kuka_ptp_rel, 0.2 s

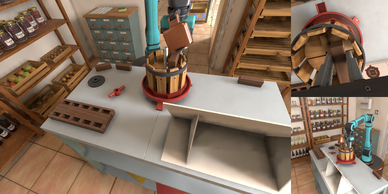R joints -2 2 92 0 86 26, 678 21 210, 0 0 -100, 41 91 0, 26. Camera 1179 -123 508, -68 0 -74, 11 99 -10

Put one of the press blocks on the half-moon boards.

PTP_REL {A1 0.07, A2 0.02, A3 1.75, A4 0.00, A5 -1.78, A6 -0.07}
GRIP(23.0)
